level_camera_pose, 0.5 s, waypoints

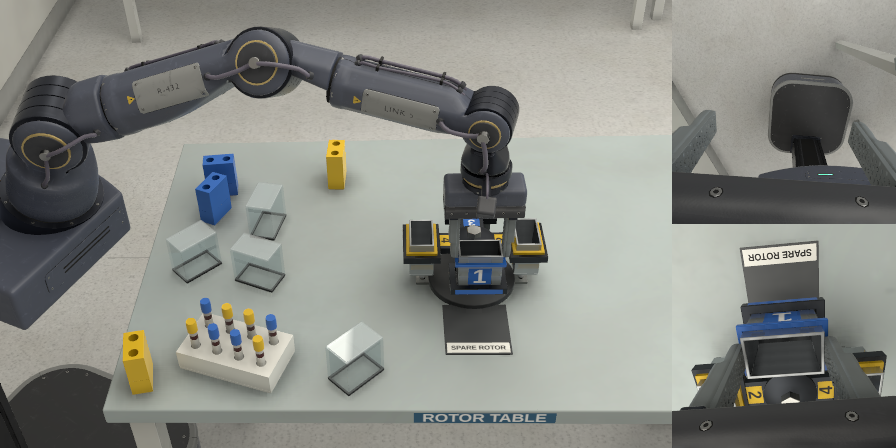R 167 872 991, 0 100 1, -100 -1 4, 63. L -625 652 1615, 0 100 0, 89 0 -46, 110. Base. Camera 1015, -3 64 77, 100 5 0
R542718498500600501400499504063 L344663654500600500589500454110 B500500500

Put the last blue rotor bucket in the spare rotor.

R542727498499600501400499504052
